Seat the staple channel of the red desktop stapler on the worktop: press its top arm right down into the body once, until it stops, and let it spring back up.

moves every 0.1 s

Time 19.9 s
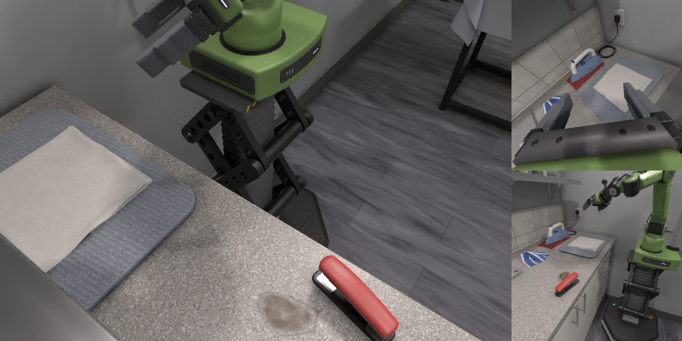C548 R463575375420554475476510597094e516524444

R499499501500500500460
R505501498501497499460
R514505494503491496460
R526511490504486495500
R535517486505483494460
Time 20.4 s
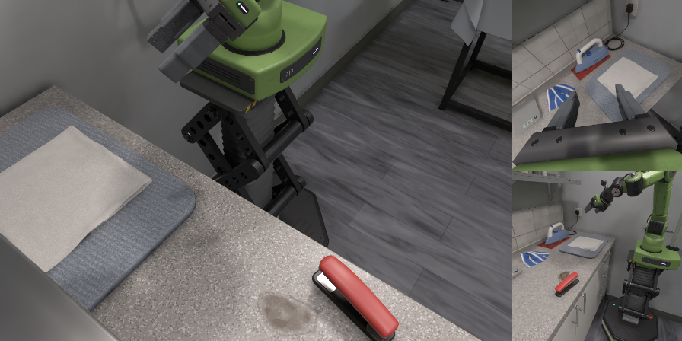C548 R470579371427559466463507593060e516523446

R541522484505482495460
R541525484505482496460
R541527485505481496462
R540528486505480496500
R538528486504480497500
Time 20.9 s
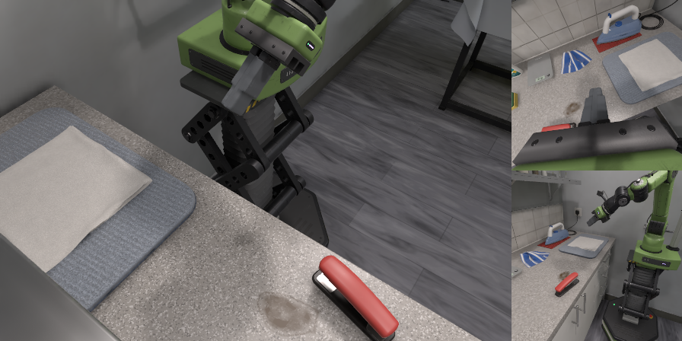C548 R492593363445567450434502575000e518523446

R537529486503480498500
R537531486503480499500
R537532487503480499500
R536532486502480499500
R534532486501480499500
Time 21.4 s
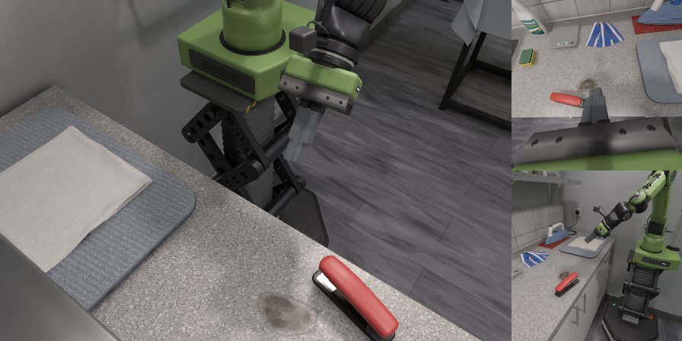C548 R512610355466571438412500548000e522527441

R533532485501480499500
R533533484501480500500
R530530484500479500500
R525526485500479500500
R518520488499482499500
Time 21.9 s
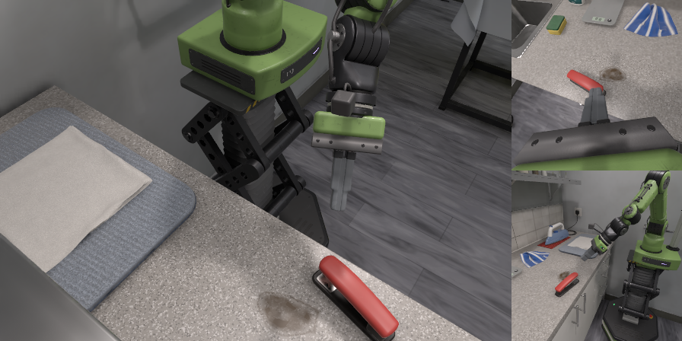C548 R528626347490572431401499513000e525535431

R512514491499486499500
R507507495500491500500
R502501497500496500500
hold
hold
hold
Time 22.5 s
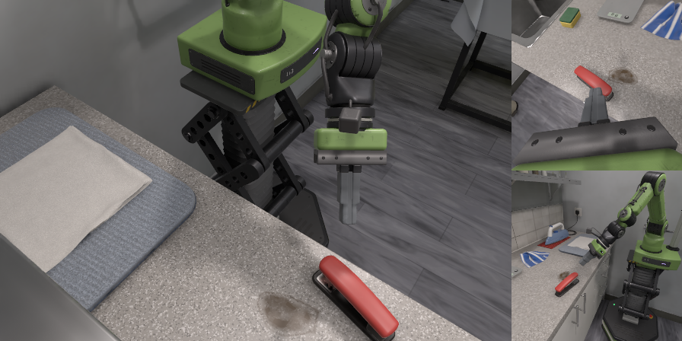C548 R531629345498572430400500503000e524537427

hold
hold
R498498501
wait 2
R499499501
hold
R499500499
R496504490
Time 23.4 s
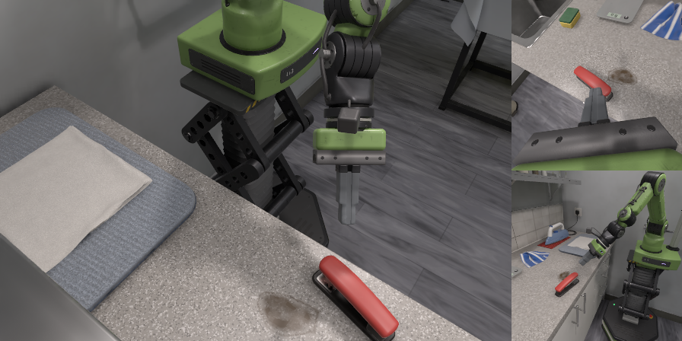C548 R530629344498572430400500503000e524537427

R494510481
R493515475
R494519476
R494523485e497521480
R495523493
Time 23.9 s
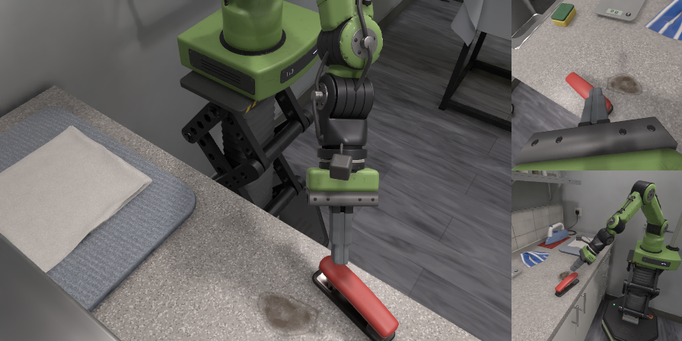C548 R527640334498572431400500503000e523547418

R495520500
R497517503
R497514504
R498512503
R499510502
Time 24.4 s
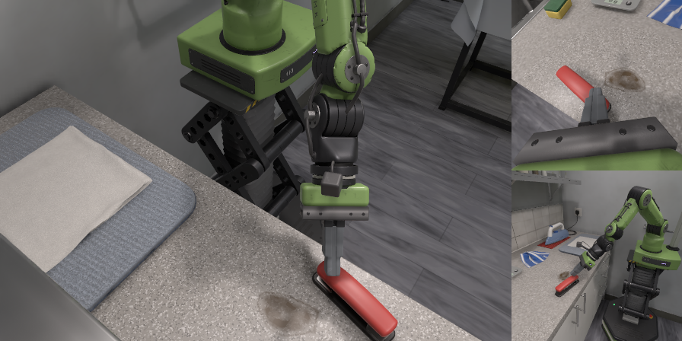C548 R526648335498571430400500503000e524553414

R499508501
R499507501
hold
hold
R499499501
R499492500
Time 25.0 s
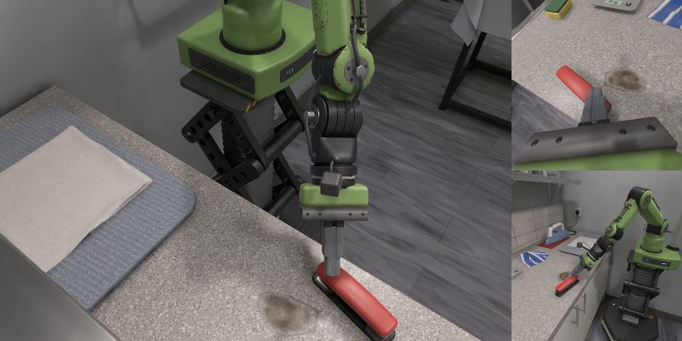C548 R526648335498571430400500503000e524553414

R500483499
R501477499500500500540
R500470503500500500540
R500463509500500500540
R500462519500500500540
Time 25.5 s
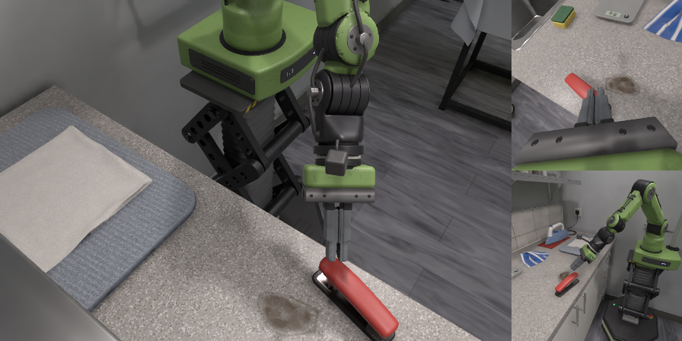C548 R526635335498571430400500503012e522544420

R501465526500500500540
R500473527500500500540
R500482523500500500540
R500491513500500500539
hold
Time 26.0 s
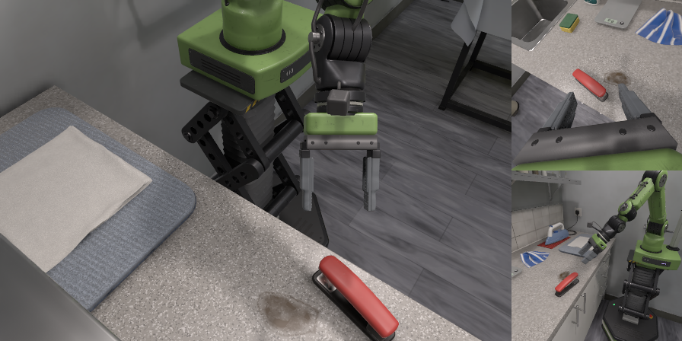C548 R527623347498571430400500503084e521533431

hold
hold
hold
hold
hold
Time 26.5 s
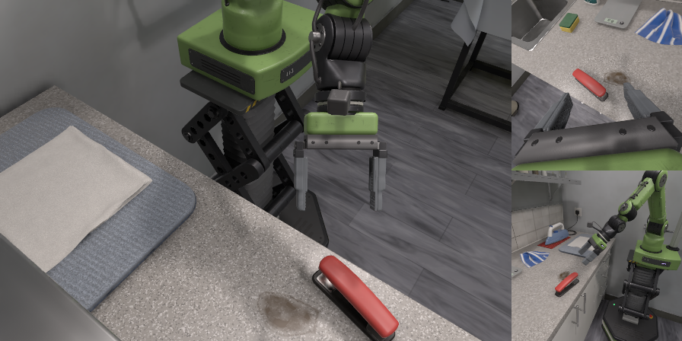C548 R527623347498571430400500503094e521533431

hold
hold
hold
hold
hold
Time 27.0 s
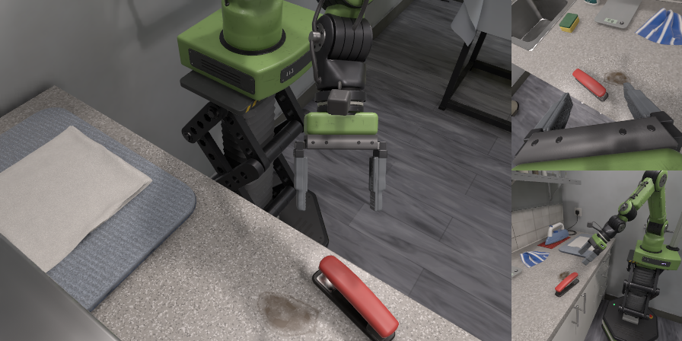C548 R527623347498571430400500503094e521533431

done
